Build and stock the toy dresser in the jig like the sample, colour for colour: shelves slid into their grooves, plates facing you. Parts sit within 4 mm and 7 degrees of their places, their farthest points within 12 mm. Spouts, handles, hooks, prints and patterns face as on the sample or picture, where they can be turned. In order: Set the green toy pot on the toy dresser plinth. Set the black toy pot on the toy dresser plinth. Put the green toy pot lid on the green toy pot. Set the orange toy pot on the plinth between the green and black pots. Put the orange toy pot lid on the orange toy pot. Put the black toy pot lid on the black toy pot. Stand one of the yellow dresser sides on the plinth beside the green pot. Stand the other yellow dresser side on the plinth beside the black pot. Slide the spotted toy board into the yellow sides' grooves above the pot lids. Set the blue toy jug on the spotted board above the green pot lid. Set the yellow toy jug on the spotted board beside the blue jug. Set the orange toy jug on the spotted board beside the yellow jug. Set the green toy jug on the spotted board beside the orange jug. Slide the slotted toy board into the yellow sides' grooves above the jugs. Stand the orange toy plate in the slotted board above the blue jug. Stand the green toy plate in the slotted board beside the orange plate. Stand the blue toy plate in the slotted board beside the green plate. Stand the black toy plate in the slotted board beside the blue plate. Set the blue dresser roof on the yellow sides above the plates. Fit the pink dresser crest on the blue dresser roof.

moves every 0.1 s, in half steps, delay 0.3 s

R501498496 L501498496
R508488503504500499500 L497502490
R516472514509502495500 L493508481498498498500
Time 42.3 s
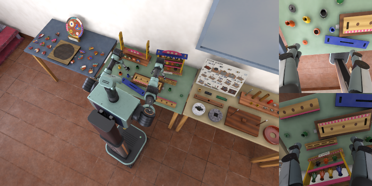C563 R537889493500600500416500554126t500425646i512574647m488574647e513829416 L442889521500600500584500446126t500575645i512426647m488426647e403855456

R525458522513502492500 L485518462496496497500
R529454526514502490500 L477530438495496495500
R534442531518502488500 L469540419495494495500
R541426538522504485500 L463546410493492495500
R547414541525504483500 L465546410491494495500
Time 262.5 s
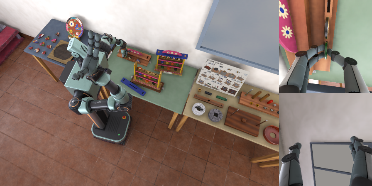C563 R451614344514407465539472588126t500425646i512574647m488574647e468743359 L446935593504600508459509409003t500512645i512491646m488492647e416815545

L500482417498504514500m500515493
L512486403498502514500
L529484397499502510500
L546478404497500506500
L559474412493498503500
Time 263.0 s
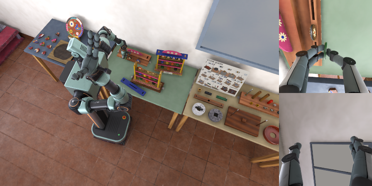C563 R451614344513407465539472588126t500425646i512574647m488574647e468743359 L446927579496600508455505411000t500508645i512491646m488491646e412802552

L568470419490498501500
L573466428488496498500
L576462436484494498500
L583458445480494499500
L587458460478490497500
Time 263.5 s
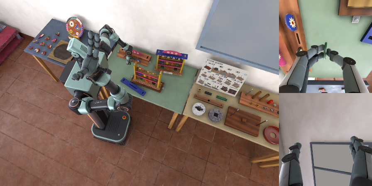C563 R451614344514407465539472588126t500425646i512574647m488574647e468743359 L459922557492600504455500411000t500508645i512491646m488491646e417799554

L593456471477484495500
L591452469483482493500
L582446461495484495500
L574438450507486495500
L563432440515490494500
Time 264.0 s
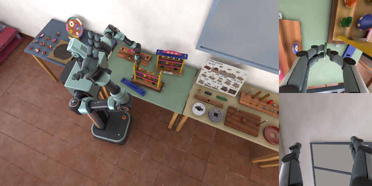C563 R451614344514407465539472588126t500425646i512574647m488574647e468743359 L485910543495599484465483408000t500508645i512491646m488491646e427800554

L550430433519494493500t500481490i500518491
L541426425522498491500
L525426423521504493500
L511428421519510495500
L496442429514516498500
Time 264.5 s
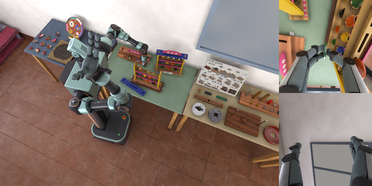C563 R451614344513407465539472588126t500425646i512574647m488574647e468743359 L502895531501600491473492404000t500508645i512491646m488491646e434798554

L487460437512520502500
L488486460508514503500
L489506476504508503500
L493510491
hold
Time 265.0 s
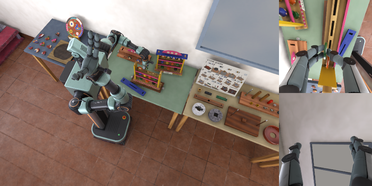C563 R451614344513407465539472588126t500425646i512574647m488574647e468743359 L505879511504600508461509408000t500508645i512492646m488491646e435809548

hold
L496498499
L496500499
L496504499500502500500
L496510499
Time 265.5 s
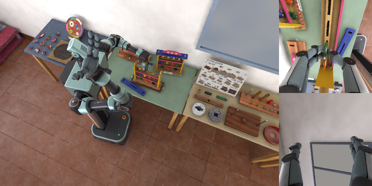C563 R451614344513407465539472588126t500425646i512574647m488574647e468743359 L505881509504600508459509409000t500508645i512492646m488491646e434816544

L496514499
L498514500
L498512498
L498510500
hold
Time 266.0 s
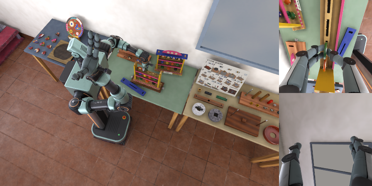C563 R451614344513407465539472588126t500425646i512574647m488574647e468743359 L504884509504600508458509410000t500508645i512492646m488491646e433818543

hold
L496498497
hold
Lt500482491i500519491m500515492
Lt500486493i500514493m500512494
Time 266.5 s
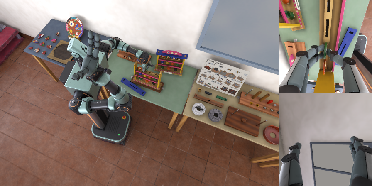C563 R451614344513407465539472588126t500425646i512574647m488574647e468743359 L504886509504600508458509410000t500508645i512491646m488491646e432820541

L498498500t500495498i500505498m500504498
Lt500501500i500499500m500499500
Lt500502500i500498500m500498500
Lt500503500i500497500m500497500
L496486499t500504500i500496500m500496500
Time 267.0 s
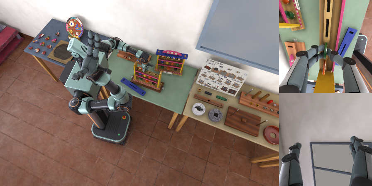C563 R451614344514407465539472588126t500425646i512574647m488574647e468743359 L504886509504600508458509410001t500509645i512491647m488491646e432821541

L496470499t500513500i500488500m500488500
L497452504502500500500t500513500i500488500m500488500
L500446512502500502500i500490500
L505458537503500507500
L507482564504500513500
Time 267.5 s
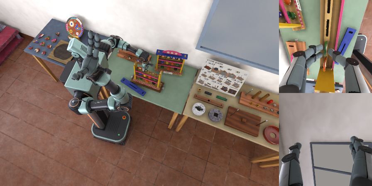C563 R451614344513407465539472588126t500425646i512574647m488574647e468743359 L504882509504600509458509410018t500518646i512483647m488483646e433818543

L502512583504498513500
L495536588503498510500
L485554587503500508500
L478560580501500504500
L473566577
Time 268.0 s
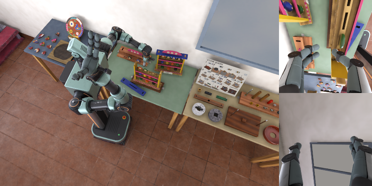C563 R451614344514407465539472588126t500425646i512574647m488574647e468743359 L506877522496599511458509410032t500525645i512476647m488476646e439802551

L471566575498500498500
L467566574
L467566576499500496500
L467564574497500493500
L465564572497500493500
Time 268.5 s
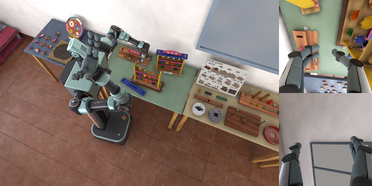C563 R451614344513407465539472588126t500425646i512574647m488574647e468743359 L501894544492599511458507409032t500525645i512476647m488476646e435801553

L461566573499500492500
L460566567499500490500
L461564559499500490500
L467562548501500490500
L480548527
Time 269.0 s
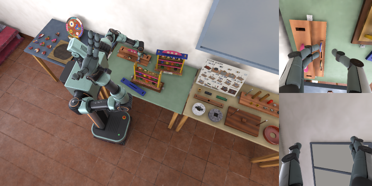C563 R451614344514407465539472588126t500425646i512574647m488574647e468743359 L491914566498600509459507409032t500525645i512476647m488476646e429807550

L489532508
L496514499500500498500
hold
hold
hold
